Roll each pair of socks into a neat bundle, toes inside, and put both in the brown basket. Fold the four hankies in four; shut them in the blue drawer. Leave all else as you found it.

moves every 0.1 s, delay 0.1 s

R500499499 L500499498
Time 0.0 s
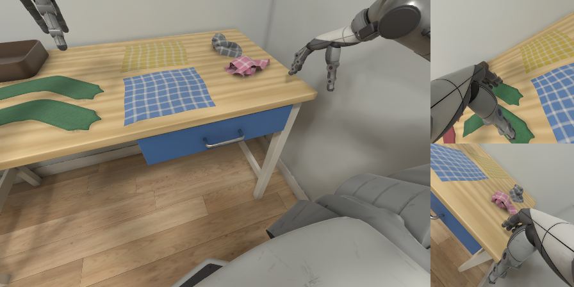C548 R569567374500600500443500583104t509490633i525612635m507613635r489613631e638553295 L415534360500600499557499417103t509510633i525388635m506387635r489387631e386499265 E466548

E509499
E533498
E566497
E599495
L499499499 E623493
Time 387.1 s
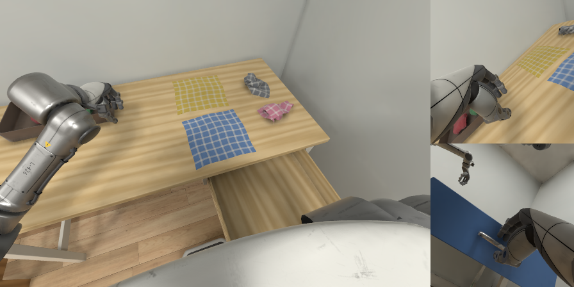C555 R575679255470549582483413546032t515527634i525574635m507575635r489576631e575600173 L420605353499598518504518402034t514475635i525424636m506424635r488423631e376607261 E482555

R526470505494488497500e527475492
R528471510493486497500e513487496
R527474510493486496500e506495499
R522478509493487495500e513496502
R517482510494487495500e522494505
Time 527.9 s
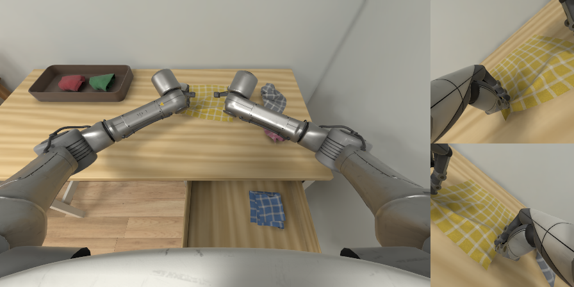C556 R517647398500600500498500600000t517542633i525552635m506554635r489555632e584604313 L465649401500600500489500401000t517458635i525445636m507445636r488449632e402602309 E500556

Ri501503500 L500497496500499500500t502482493
Ri501503500 Lt502482494
Ri501503500 Lt502482494
Lt502482494
Ri501504500r500501500 Lt502482494
Rt499497501i502511502m501506501r500507500 Lt502482493
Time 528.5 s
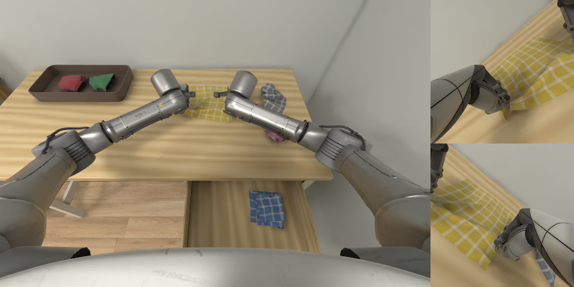C556 R517647398500600500498500600000t517542633i525552635m506554635r489555632e584604313 L465648400500600500490500401000t517458635i525445636m507445636r488449632e402602309 E500556

Rt498486501i503519502m500515500r500512500 Lt502482493
Rt497480500i501526501m500520500r500520500 Lt502482494
Lt502482494
Ri498511498m500510500r500510500 Lt502482494
Rt500498500i499503499 Lt502482493
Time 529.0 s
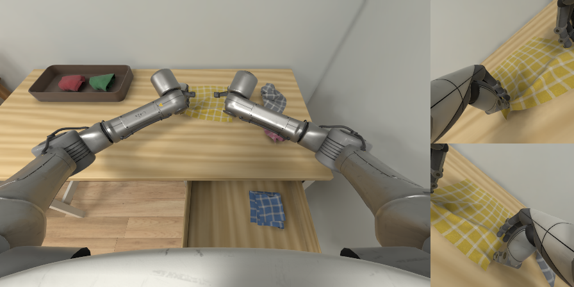C556 R517647398500600500498500600038t514523633i526578636m506575635r489576632e584604313 L465648400500600500490500401000t517458635i525445636m507445636r488449632e402602309 E500556

Lt502482493
Ri500499500 Lt502482494
Rt500501500 Lt502482494
Lt502482494
R498499497500501500500 Lt502482494
R496500495500503500500t500501501i499499500 Lt502482493
R494501494500505500500 Lt502482493
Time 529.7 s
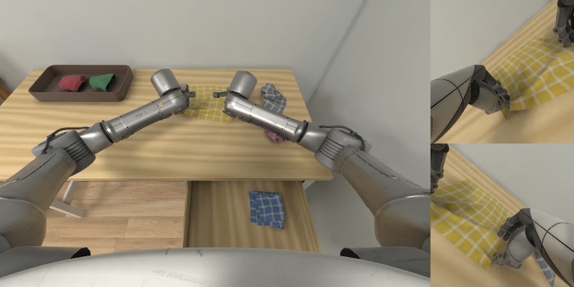C556 R516647397500600500500500600038t514523634i525578636m506577635r489577632e583604313 L465648400500600500490500401000t517458635i525445636m507445636r488449632e402602309 E500556

R494503493500506500500t500501500 Lt502482494
R496506493500505500500 Lt502482494
R497508495500503500500 Lt502482494
R498509497 Lt502482494
R499509498500501500500 Lt502482493
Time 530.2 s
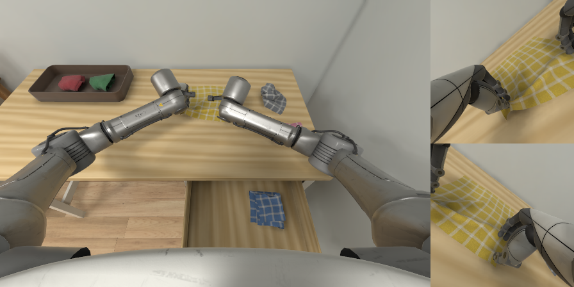C556 R514651395500600499508501600037t514524634i525577636m506577635r489577632e580608311 L465648400500600500490500401000t517458635i525445636m507445636r488449632e402602309 E500556

R500508498 Lt502482493
R501505499 Lt502482494
R501502499 Lt502482494
Lt502482494
Lt502482493
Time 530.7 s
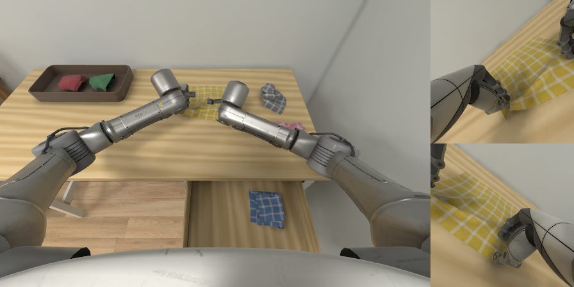C556 R514654395500600499508501600037t514524634i525577636m506577635r489577632e579609310 L465648400500600500490500401000t517458635i525445636m507445636r488449632e402602309 E500556

Lt502482493
Lt502482494
R500500499 Lt502482494
R500502499 Lt502482494
R500503499 Lt502482494
R501502499 Lt502482493
R501502499 Lt502482493
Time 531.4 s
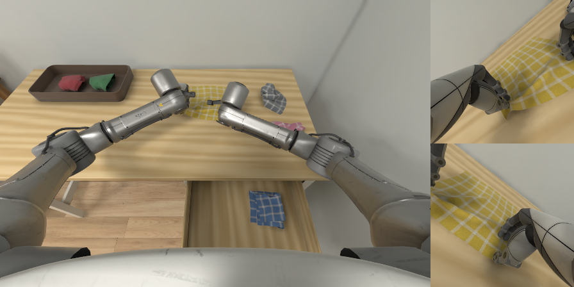C556 R513655395500600499508501600037t514524634i525577636m506577635r489577632e579609310 L465648400500600500490500401000t517458635i525445636m507445636r488449632e402602309 E500556

R501503499 Lt502482494
L500499499t502482494
R501503498 Lt502482494
Ri500501500 Lt502482494
Lt502482493
Lt502482493
Lt502482494
Rt500500501m500501501 Lt502482494
Lt502482494
Rt500501500i500499500m500499500r500497500 Lt502482494
Rt501504500i500496500m500495500r500494500 Lt502482493
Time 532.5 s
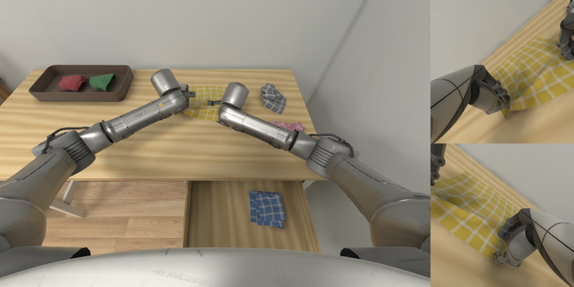C556 R513655395500600500508500600036t514525634i525577635m506577635r489577632e579609310 L465648401500600500490500401000t517458635i525445636m507445636r488449632e402602309 E500556

Rt501505500i500495500 Lt502482493
R501502499m500495500r500494500 Lt502482494
Rt501505500i500495500m500495500r500494500 Lt502482494
Rt501505500i500495500m500495500r500494500 Lt502482494
Rt501506500i500495500m500495500r500494500 Lt502482493
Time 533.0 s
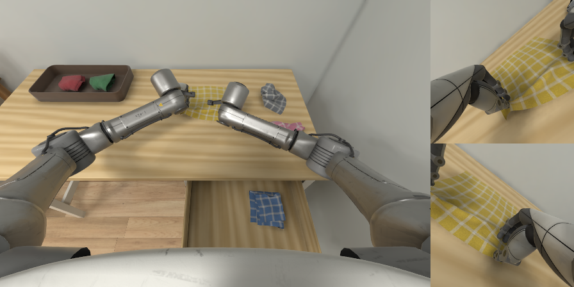C556 R514655395500600499508501600024t515529635i525570635m506569635r489567632e579609310 L465648401500600500490500401000t517458635i525445636m507445636r488449632e402602309 E500556

Rt501506500i500495500m500495500r500494500 Lt502482493
Rt501506500i500495500m500495500r500494500 Lt502482494
Rt501506500i500495500m500495500r500494499 Lt502482494
Rt501507500i500495500m500495500r500494499 Lt502482494
Rt501507500i500495500m500495500r500494500 Lt502482494
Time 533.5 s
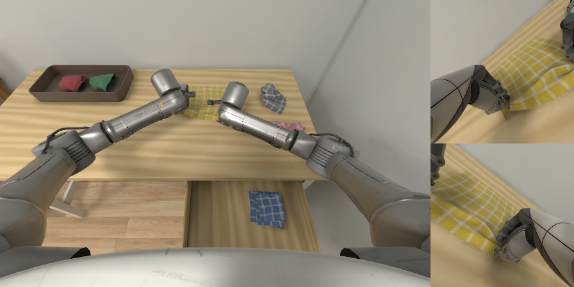C556 R514655395500600499508501600010t516535635i525562636m506561635r489558631e579609311 L465648401500600500490500401000t517458635i525445636m507445636r488449632e402602309 E500556

Rt501507499i500495500m500495500 Lt502482493
Rt501508499i500494500m500495500r500495500 Lt502482493
R501502499t501507500i500494500m500495500 Lt502482494
Rt500503500i500494499m500495500 Lt502482494
Rt501505499i499496499m500498499 Lt502482494
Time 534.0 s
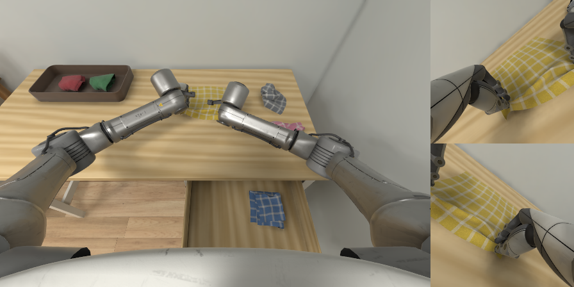C556 R514655395500600499508501600000t517540636i526557637m507556636r489551631e579609311 L465648401500600500490500401000t517458635i525445636m507445636r488449632e402602309 E500556

Rt502512496i498492497m500495498 Lt502482494
Rt502518494i497490496m500494497 Lt502482493
Rt502520493i498489496 Lt502482493
Rt502520493 Lt502482494
Rt502520493 Lt502482494
R501502499t502520493 Lt502482494
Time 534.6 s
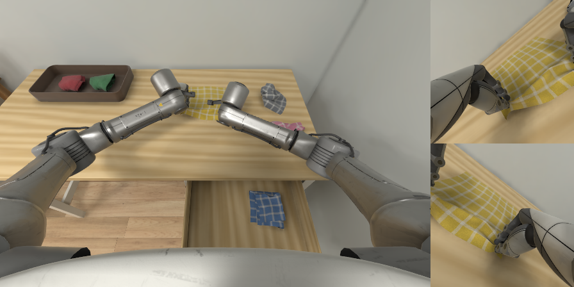C556 R513655395500600499508501600000t517540636i526554636m507555636r489551631e579609311 L465648401500600500490500401000t517458635i525445636m507445636r488449632e402602309 E500556

Rt502520493 Lt502482493
Rt502520493 Lt502482493
Rt502520493 Lt502482494
Rt502520493 Lt502482494
Rt502520493 Lt502482494
Rt502520493 Lt502482494
Rt502520493 Lt502482493
Rt502520493 Lt502482493
Rt502520493 Lt502482494
Rt502520493 Lt502482494
Rt502520493 Lt502482494
Rt502520493 Lt502482494
Rt502520493 Lt502482493
Rt502520493 Lt502482493
Rt502520493 Lt502482494
Rt502520493 Lt502482494
Rt502520493 Lt502482494
Rt502520493 Lt502482494
R501501499t502520493 L500499498t502482493
R501499498t502520493 L500498496t502482493
R501496496500499500500t502520493 L500498492t502482494
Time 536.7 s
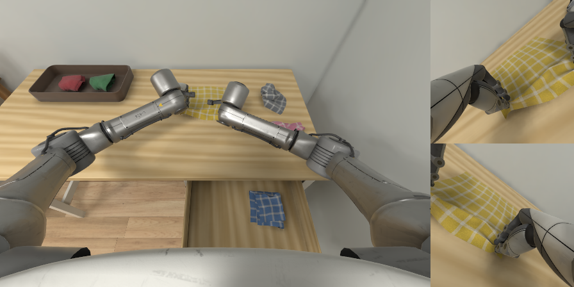C556 R514655395500600499508501600000t517541636i526554636m507555636r489551631e579609310 L465648400500600500490500401000t517458635i525445636m507445636r488449632e401602309 E500556

R501492494501497500500t502520493 L500497488500499500500t502482494
R502488492501496500500t502520493 L500497484t502482494
R502487491500497500500t502520493 L500496483500499500500t502482494
R501488491500497500500t502520493 L500496484t502482493
R501490490500497500500t502520493 L500496484t502482493
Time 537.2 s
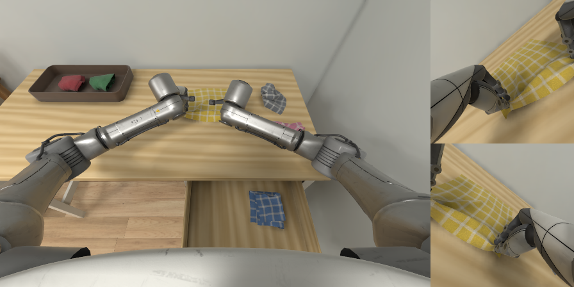C556 R514650391500600500503500600000t517541636i526554636m507555636r489551631e583609309 L464647392500600500491500400000t517458635i525445636m507445636r488449632e398604305 E500556

R501491489500498500500t502520493 L500497484500499500500t502482494e494500496
R501492487500498500500t502520493 L500496484t502482494
R501492486500498500500t502520493 L501495484t502482494
R501493485500498500500t502520493 L501495484499499500500t502482493
R501494486499498500500t502520493 L500495485t502482493
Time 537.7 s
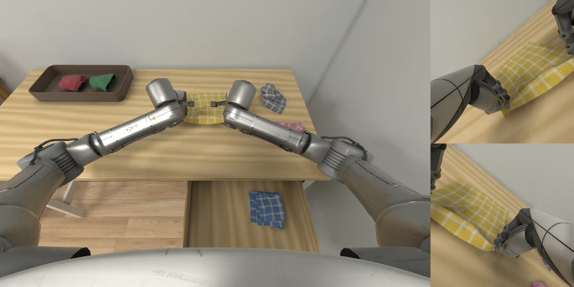C556 R515646384500600501499499600000t517541636i526554636m507555636r489551631e587609307 L465645384500600500493500400000t517458635i525445636m507445636r488449632e394605301 E500556

R501496488t502520493 L500496488t502482494
R500497491500499500500t502520493 L500497492t502482494
Rt502520493 Lt502482494
Rt502520493m499493497 Lt502482494
R501499499t502520493 L501499499t502482494
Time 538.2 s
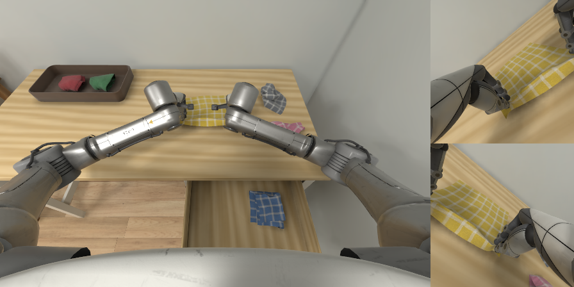C556 R515644381500600500497500600000t517541636i526554636m507555636r489551631e589610306 L464644381500600500493500400000t517458635i525445636m507445636r488449632e393606300 E500556

Rt502520493 Lt502482493
Rt502520493 Lt502482493
Rt502520493 Lt502482494
R500500496t502520493 L500499497t502482494
R500500490t502520493e504500498 L500500493501500500500t502482494
R501500483501499500500t502520493 L501501487502500500500t502482493
R501500478502499500500t502520493 L501502482502500500500t502482493
